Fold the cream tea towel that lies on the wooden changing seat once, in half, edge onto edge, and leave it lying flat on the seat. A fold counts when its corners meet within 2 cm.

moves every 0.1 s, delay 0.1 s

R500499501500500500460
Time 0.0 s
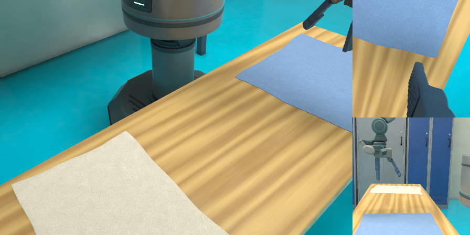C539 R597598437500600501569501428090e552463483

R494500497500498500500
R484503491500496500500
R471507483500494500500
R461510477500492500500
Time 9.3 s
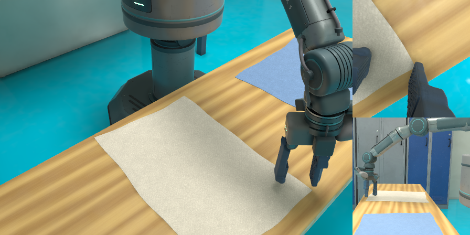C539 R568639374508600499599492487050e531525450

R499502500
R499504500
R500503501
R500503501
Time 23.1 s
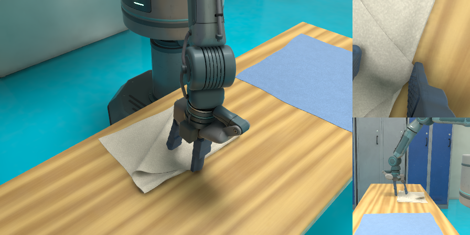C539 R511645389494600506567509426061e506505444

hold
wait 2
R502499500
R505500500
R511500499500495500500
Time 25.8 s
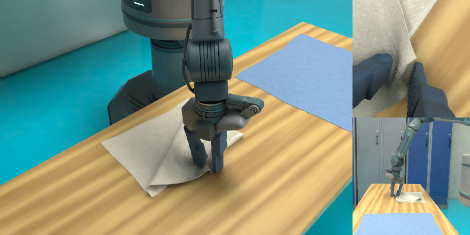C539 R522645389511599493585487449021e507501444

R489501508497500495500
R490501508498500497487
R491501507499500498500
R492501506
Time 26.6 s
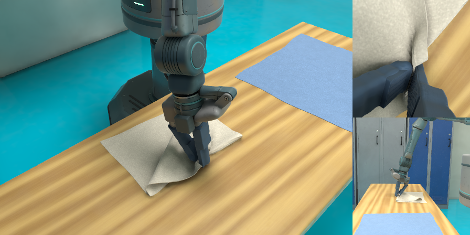C539 R515645392520597488583477450002e499498444

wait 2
R494492504500498506500
R488482507500495511500
R479468509499493514500
R473462511500493514500
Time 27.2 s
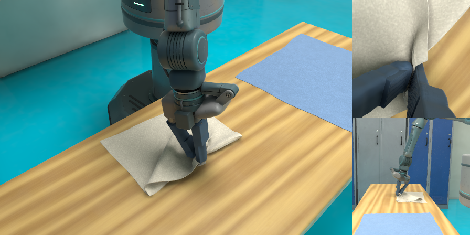C539 R513642394513599489586483453002e501494445

R480472507500495509500
R491488503
hold
hold
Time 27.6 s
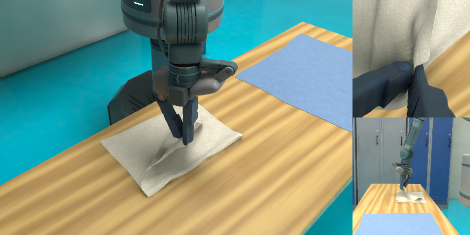C539 R505632396501599489591494459002e501484448

hold
hold
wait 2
R482489508502496501500
R464483514503493502500
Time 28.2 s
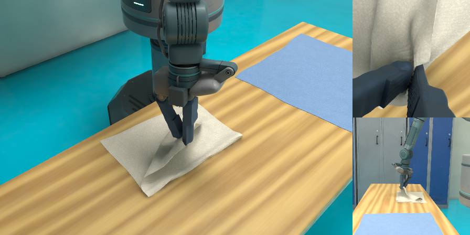C539 R505632396501599490591495459002e501484448

R454493518503491502500
R454513518503491502500
R456526517503491502500
R458529516503491501500
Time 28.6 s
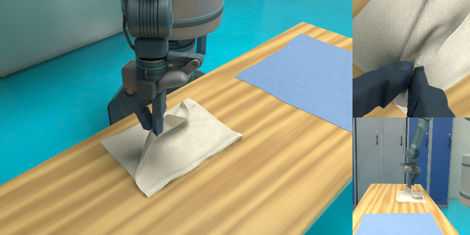C539 R487633403500600494596498471002e490481449

R464526514503491501500
R471520511503492501500
R479510509502493501500
R485502506502493500500
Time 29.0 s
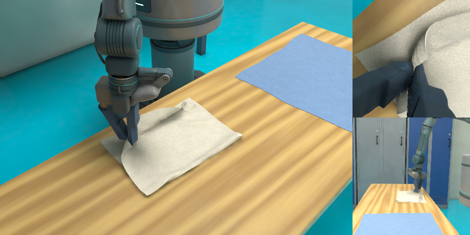C539 R473643408500600498599500483002e479490447

R492498504
hold
hold
hold
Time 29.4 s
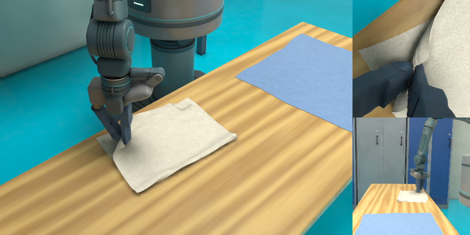C539 R470643409501600500599499488002e476491447

R500499500500500500540
R500500500500500500540
R500498501500500500540
R501494501500500501540
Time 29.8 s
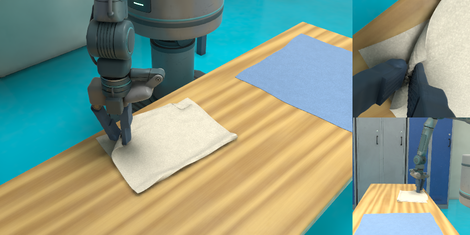C539 R470644409500600500599500488018e476491447

R506489500500500500524
R512487499500500500500
R518493498
R521500498
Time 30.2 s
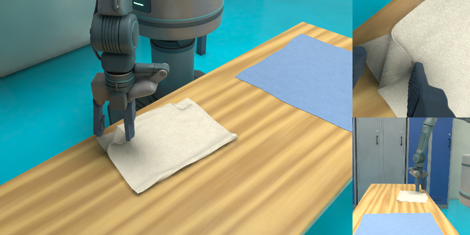C539 R473640409500600500599500488055e478488448

R514508499
R502510500
R487507503
R476501504
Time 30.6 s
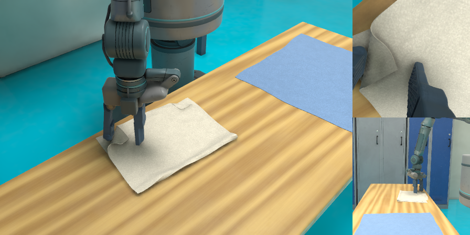C539 R477643408500600500599500488055e482491446

R467498505
R462498506
R461499506
R461499506
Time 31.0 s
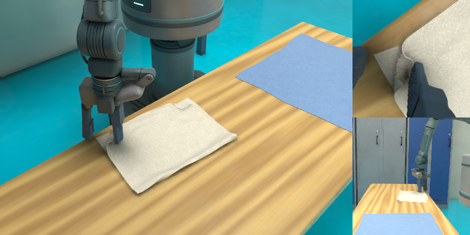C539 R463643410500600500599500488055e473491448

R461499506
R464497506
R475489504
R487481502
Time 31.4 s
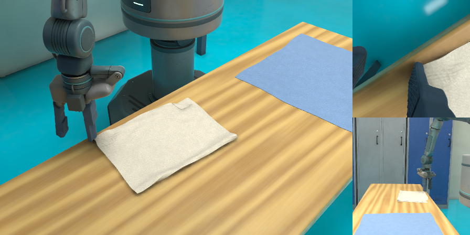C539 R448643412501600500599499488055e462492450

R495484501
hold
R500498501
hold
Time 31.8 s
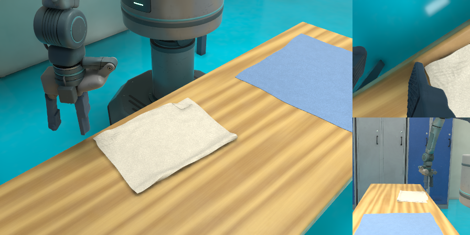C539 R446639412500600500599500488055e460488452

R501498501500501500505
R505498502500506500500
R511496505500512500500
R518494508499516500500
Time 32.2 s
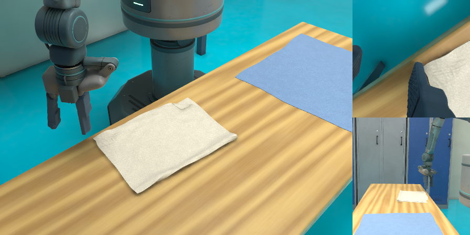C539 R447638413500600500598500482060e460488452

R523494511500518500500
R526496511500519500500
R527496511500519500500
R527497511500519500500
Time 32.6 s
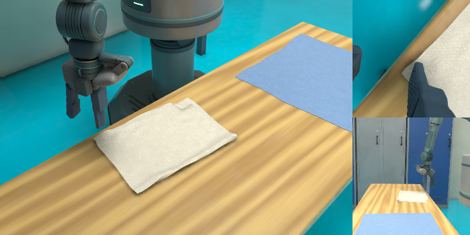C539 R457637417500600500590500457060e466484452

R527497512500519499500
R527498512500519499500
R526498512500519500500
R526499511500519500500
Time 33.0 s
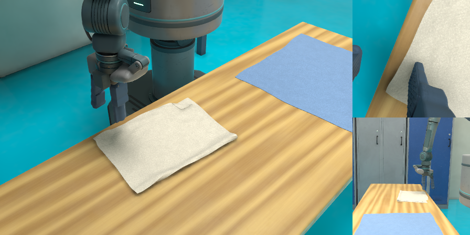C539 R468636421500600500576500435060e473481451

R527500511499519499500
R527500512499519499500
R527500512500518500500
R526501511500519500500
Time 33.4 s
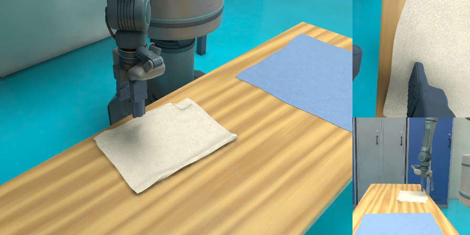C539 R479636426500600500555500417060e481480450

R526502511500519499500
R526502511500519499500
R526503511500519500500
R526504511500519500500
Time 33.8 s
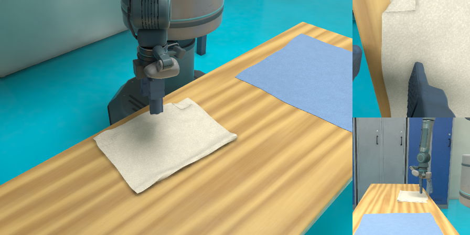C539 R489638430500600500531500405060e489480450

R526505511500519499500
R522506510500517499500
R516506508500516500500
R511504505500515500500
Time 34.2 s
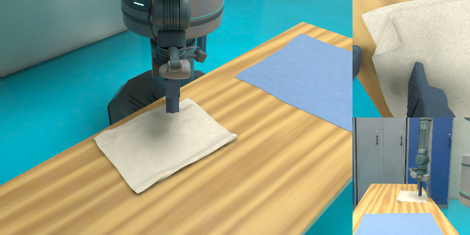C539 R499641434500600500506500400060e497481449

R507502503500514500500
R504501502500509500500
hold
R500499500
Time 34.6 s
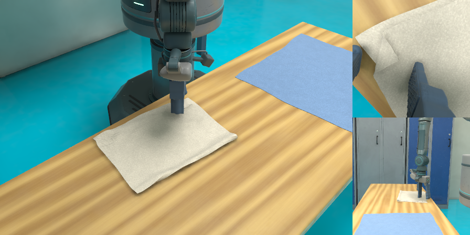C539 R502642435500600500489500401060e500483449

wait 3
R501499502
R503500504
R504500505
R503500504
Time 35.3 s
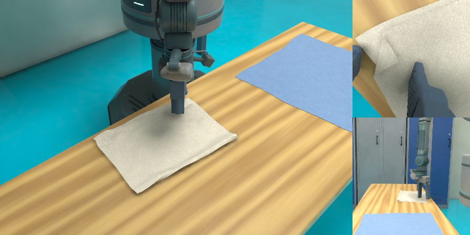C539 R502642436500600500489500401060e501483449

R502502503
R501504502
R500505501
R500504500
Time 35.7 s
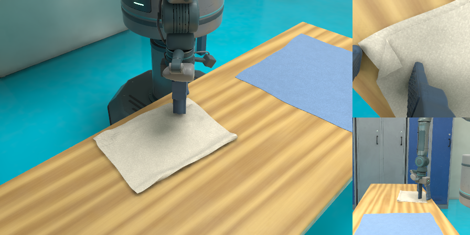C539 R503644437500600500489500401060e502484448

R500504500
R500504500
R500499501
hold
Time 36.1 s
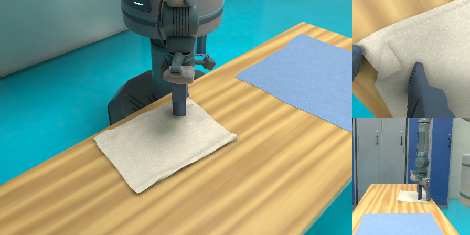C539 R503645437500600500489500401060e502486448

hold
hold
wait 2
R500497502
R501496504
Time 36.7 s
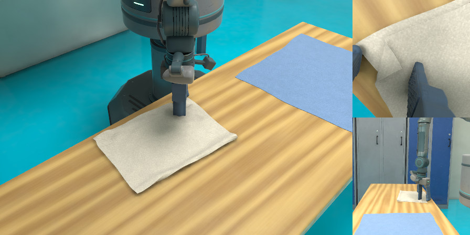C539 R503645437500600500489500401060e502485448

R501497509
R502498513
R502497516
R502496516
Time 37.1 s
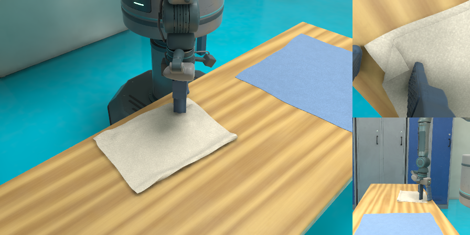C539 R503644440500600500489500401060e502485448

R502496519
R502498522
R502499524
R503500525
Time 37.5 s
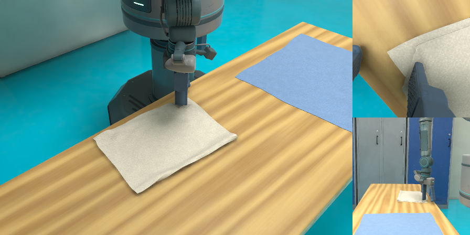C539 R504643449500600500489500401060e504483449

R503500525
R503498524
R502491518
R501481510
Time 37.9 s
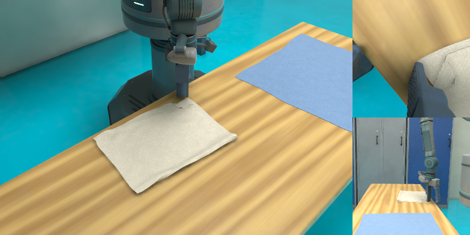C539 R505643458500600500489500401060e507483449

R501467499
R502456491
R502451487
R502454487
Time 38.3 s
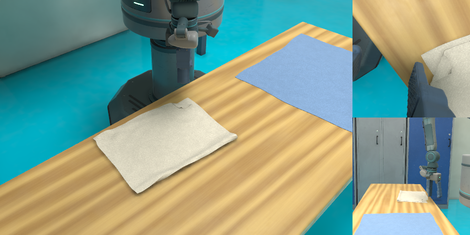C539 R506632458500600500489500401060e506472454

R501470492
R501487497
hold
hold
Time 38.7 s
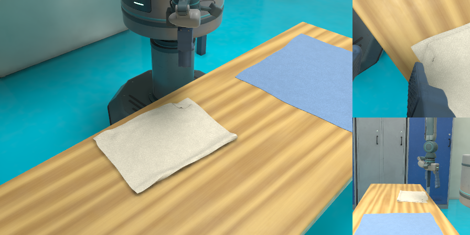C539 R506619454500600500489500401060e505459462

hold
hold
R500500501
hold
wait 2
